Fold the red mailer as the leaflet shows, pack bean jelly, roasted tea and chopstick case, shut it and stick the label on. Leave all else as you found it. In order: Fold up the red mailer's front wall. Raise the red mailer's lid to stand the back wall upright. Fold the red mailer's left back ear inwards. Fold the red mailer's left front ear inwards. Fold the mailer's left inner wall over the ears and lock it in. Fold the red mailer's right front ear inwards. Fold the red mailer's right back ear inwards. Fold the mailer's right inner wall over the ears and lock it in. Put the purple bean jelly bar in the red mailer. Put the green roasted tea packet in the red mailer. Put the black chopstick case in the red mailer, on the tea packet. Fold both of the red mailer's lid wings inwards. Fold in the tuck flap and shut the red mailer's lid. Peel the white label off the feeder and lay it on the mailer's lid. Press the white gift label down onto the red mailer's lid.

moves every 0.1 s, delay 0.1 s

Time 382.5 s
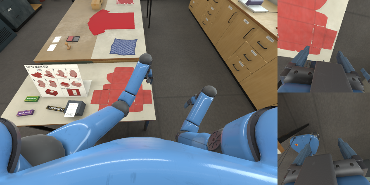C560 R606688325500600500600500501094e562650261 L512661365500600500600500501094e475628299 E499560

hold
hold
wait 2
R475500510500507502500 L493507479507515500500
R449500520500514503500 L485514458513531501460
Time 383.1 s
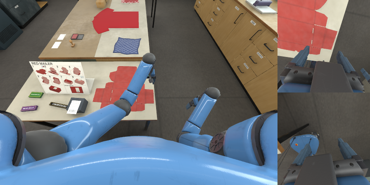C560 R606688324500600500600500498094e561650260 L513661364500600502600500497094e474632295 E500560

R439499521500517503500 L480516448515536502460
R438498520499517504466 L480515447516537502460
R437498521499517505500 L480515447516537502500
R437499522499517505500 L481516448516537502469
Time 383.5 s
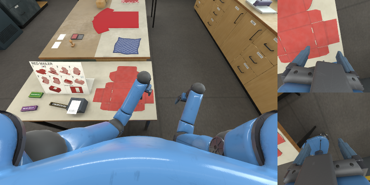C560 R580688334494600500596505473094e557650262 L506668342505597525583509446076e459649266 E500560

R438499523498517505500 L482515450515536503500
R437498523497518505500 L481514450515536503500
R437496522496518505500 L482513451514535503500
R436495522496517505500 L483512453514533504500
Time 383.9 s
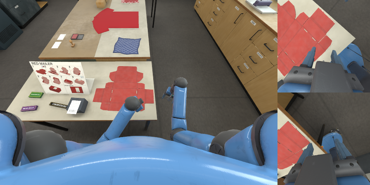C560 R551687344488599498585509448061e553649269 L497675319520589540542529414053e435650235 E500560

R436495522495517505500 L484511456513530504500
R437494522494517505500 L486510461511526503500
R438494522493518504500 L492506477506516502500
R439494521494518504500 L498502493
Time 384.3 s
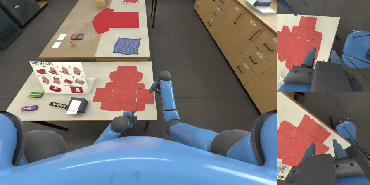C560 R524685354481598494568508427060e546644282 L490679301533583544502546411052e418642217 E500560

R439495520495518505500
R440495520495517505500 L500500500500500500500
R441495520496517505500 L500500500
R441496519497517505500
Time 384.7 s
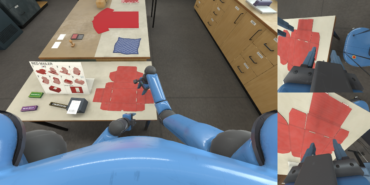C560 R496683362473596491546505411060e536637293 L490679300534583544500547412052e417642216 E500560

R443496519498517505500
R445496519498517505500
R447495519498517505500
R448495518498517504500
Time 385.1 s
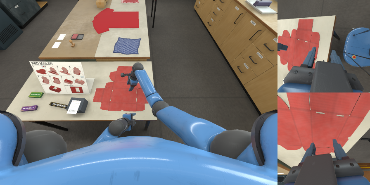C560 R472682370465594495521503402060e525627302 L490679301534583544500547412052e417642216 E500560

R451494515498516504500
R456493512499515504500
R473495507499509502500
R491497503500503501500
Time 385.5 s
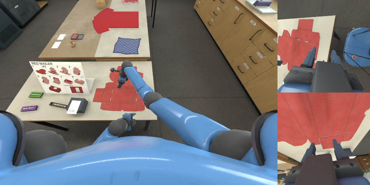C560 R452680376460592500499500400060e516617308 L491679301534583544500547412052e417642216 E500560

hold
hold
hold
hold
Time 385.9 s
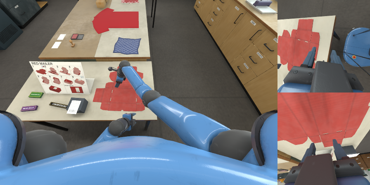C560 R451679376459591501498500400060e515617308 L490679301534583544500547412052e417642216 E500560

R499500500
R499505500e499505500 L500505500e500505499
R500513500e500513500 L500513500e500513499
R501520500e500519500 L500520500e500518499
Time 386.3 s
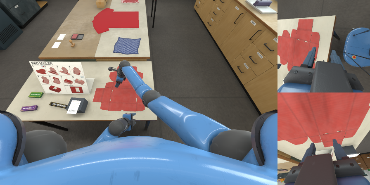C560 R451680376459591501498500400060e516618308 L491680301534583544500547412052e417643216 E500560

R500524500e500519501 L500524500e500519499
R500523500e499519501 L500523500e500519499
R500519500e500519500 L500519500e500519499
R500513500e500520499 L500513499e500519500
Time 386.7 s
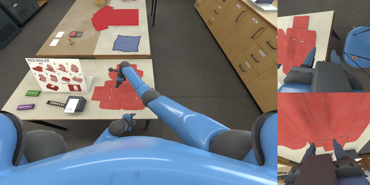C560 R451681376459591501498500400060e515618308 L490681301534583544500547412052e417643216 E500560

Re500513499 L500505499e501513500
hold
hold
hold
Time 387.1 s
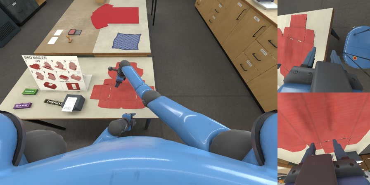C560 R451679376459591501498500400060e515617308 L490679301534583544500547412052e417642216 E500560

hold
R499521499500501500500
R497540499501502500500
R498537499503502501500
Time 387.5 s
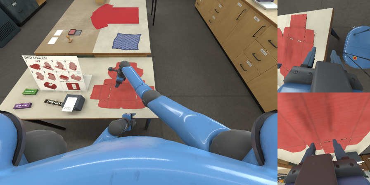C560 R450686376459591501497500400060e514615309 L490679301534583544500547412052e417642216 E500560

R501525498504502501500
R512514490501500500500
R524509480497498499500
R530510475496498498500
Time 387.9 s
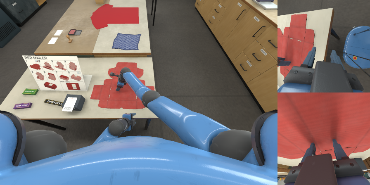C560 R453693374458591504495502400059e519623304 L490679301534583544500547412052e417642217 E500560

R531509474
R532509472499498498500
R531508473
R531508473
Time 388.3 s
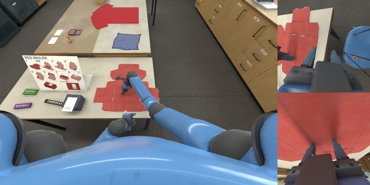C560 R465693364458591502497500400059e528636292 L490679301534583544500547412052e417642216 E500560

R531508473
R531508474500499499500
R531508474500498499500
R531509474
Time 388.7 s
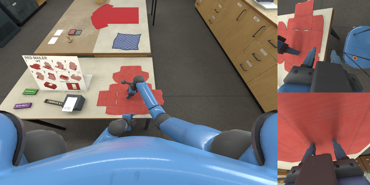C560 R477693354458591501498501400059e537644280 L490679301534583544500547412052e417642216 E500560

R530509474
R532509473499498498500
R531508473
R531508474
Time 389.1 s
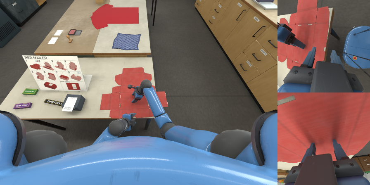C560 R490693344458591501499500400059e544649268 L490679301534583544500547412052e417642216 E500560

R529508475
R518508484
R506508494
hold
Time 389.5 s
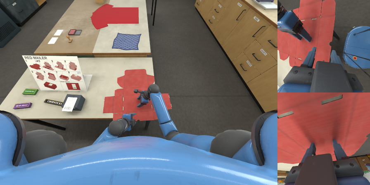C560 R498693337458591501499500400059e547650262 L490679301534583544500547412052e417642216 E500560

hold
R500499507500497499500 L502519503500497499500
R498492515500496499500 L503534504500494499500
R496493522500496499500 L502524503
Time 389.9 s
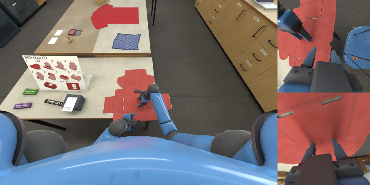C560 R498692339459591500501500400060e546650265 L491685301533583545503547412052e416642217 E500560

R496501522500497499500 L500507501500499500500
R497508514500498500500
R499511504 L500501499
R500508499 L500506500
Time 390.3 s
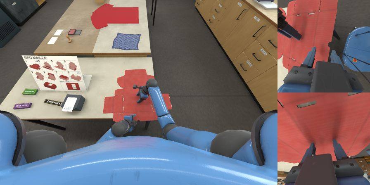C560 R496693346459591498505500400059e544648271 L491689301532583546505547412052e416642217 E500560

L500511503
L500513505
L500512505
L499507507
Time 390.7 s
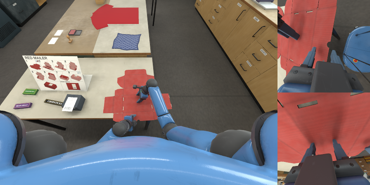C560 R496693347459591498505500400059e544648272 L491694303532583546505547412052e418643218 E500560

L499501510
L500495509
L500489506
L500485505
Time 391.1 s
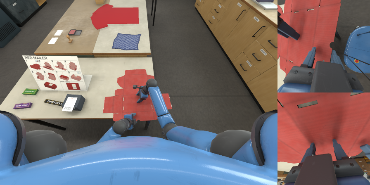C560 R496693347459591498505500400059e544648272 L491693306532583546505547412053e421644218 E500560

L500482508
L500478513
L501476518500499500472
L500479522498498502500
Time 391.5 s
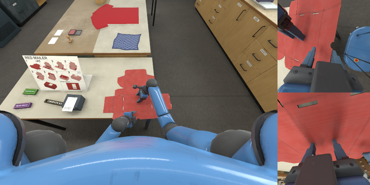C560 R496693347459591498505500400059e544648273 L491685309532583545505546411054e425645220 E500560

L499484526497497504500
L498489528495496507500
L496494529493496509500
L496499529494497507500
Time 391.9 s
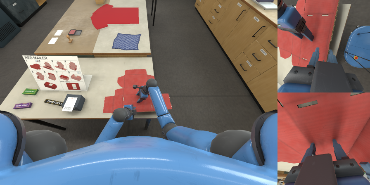C560 R496693347459591498505500400059e544648273 L490679319523589540505540408027e436650234 E500560

L497503528496498505500
L497508526498498503500
L498509520
L499501500502500499500
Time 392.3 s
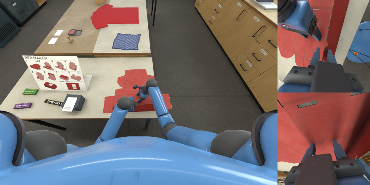C560 R496693347459591498505500400059e544648272 L489681329516592535506534406026e442652243 E500560

L501491480504502497500
L501494470504503495500
L501503470504503493500
L501513481502503492500
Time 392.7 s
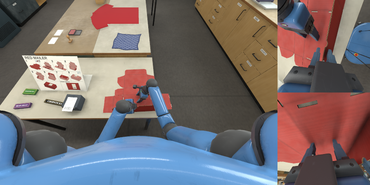C560 R496693347459591498505500400059e544648272 L489679320523589539505539408025e434650230 E500560

L501519493498503492490
L500516496496502495500
L501509493496501498474
L501504495497500499500
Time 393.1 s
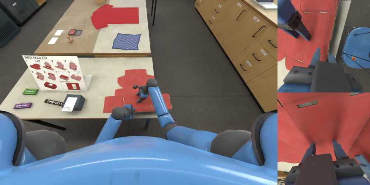C560 R496693347459591498505500400059e544648272 L489686315532588535506536407015e433648225 E500560

L500501499497500500500
L500500501497500500500
L500500501497500500500
hold
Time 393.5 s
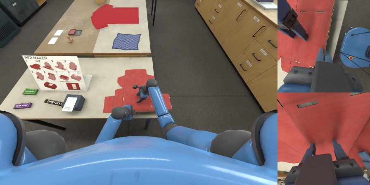C560 R496693347459591498505500400059e544648272 L489686315533589532505532405007e434649227 E500560

hold
R500488498 L500500503493500500500
R502470500498502501500 L500499505486501499500
R513466512489514509500 L501499505485503499500
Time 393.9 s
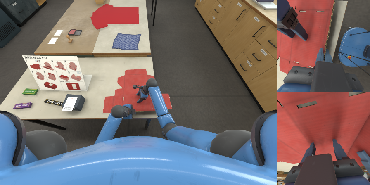C560 R496689346459591498505500400060e544647273 L489686315533591525505524403007e438650232 E500560

R528473524478526516496 L502498504487504499500
R540479532477530518500 L501497503490503498500
R546483536480531516500 L500495502493502496500
R548486537481530516500 L499492501496502493500
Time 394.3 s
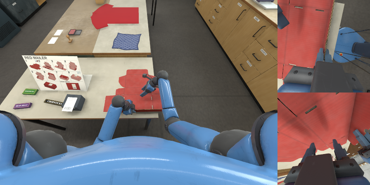C560 R510677357438578493471468410058e552644283 L489685316536593507501507400007e443651240 E500560

R548487538480529517500 L497490500498501491500
R548491536479530518500 L496490500499500491500
R548497534478532519500 L497491500499500491500
R546508531478532520500 L499494500
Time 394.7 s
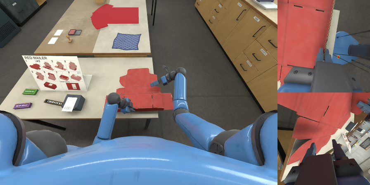C560 R532673374418557505450432446056e564638294 L488681317547588503500504400007e443651240 E500560

R542519527479530519500 L500498500500500498500
R532526522482526518500
R522528517484523516500
R514522511488517512500
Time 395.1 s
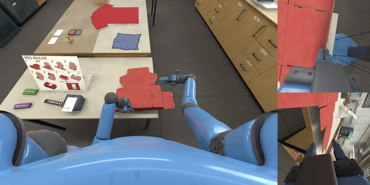C560 R548681385411535528461408492056e574631300 L488680317549587504501504400007e443651240 E500560

R505511505
R500504501499502500500
R499501500
hold
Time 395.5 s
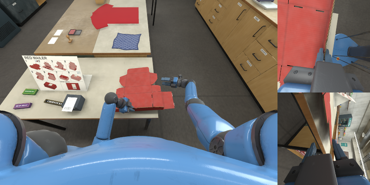C560 R551685387412531536468405504056e576629301 L488680317549587503500504400007e443651240 E500560

hold
hold
R481498501502496498494
R462496502504492497474
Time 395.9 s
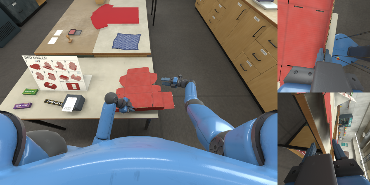C560 R550685387412531535467405503056e574630301 L488680317549587504500504400007e443651240 E500560

R457497501505490496500
R461500500504490495500
R467502500502491493500
R473504500501491492465
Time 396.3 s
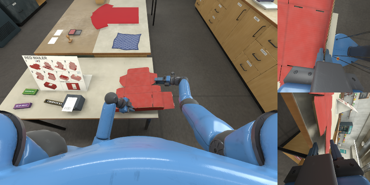C560 R532685388410536524461408492030e566630304 L488680317549587503500504400007e443651240 E500560

R485504500502494494500
R496502499504497496500
R501502499505498496500
R502501499505498496500
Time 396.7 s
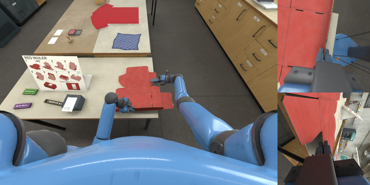C560 R526686388412543519455412485007e564630304 L488680317549587504501504400007e443651240 E500560

hold
R502501500502499498500
hold
hold
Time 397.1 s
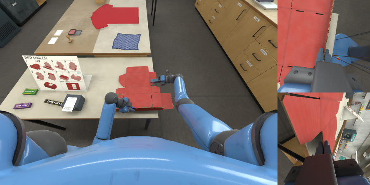C560 R527687387413544520452414483007e564631303 L488680317549587504501504400007e443651240 E500560

hold
R502489496512498501500 L502509499500500506500
R502479491523497503500 L504517499500500512500
R502477485526496503500 L503515498502500511500
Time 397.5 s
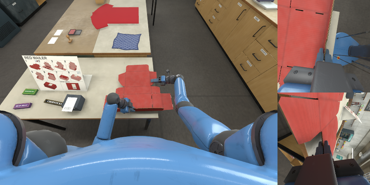C560 R527682386411539526454417468007e563636295 L489684316542591504500504400007e443651240 E500560

R501478483526496504500 L502509499504500507500
R500481482525496504500 L501506499504500504500
R499484480525495504500 L501507499504500503500
R498486478525494504500 L501508500
